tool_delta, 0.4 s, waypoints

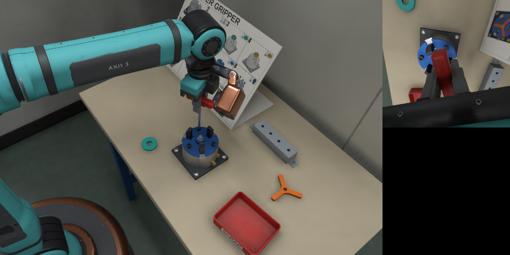R 24 656 588, 1 100 0, 54 0 84, 17. Camera 840, 0 79 62, 100 0 0

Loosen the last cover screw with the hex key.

R500500500501501612484
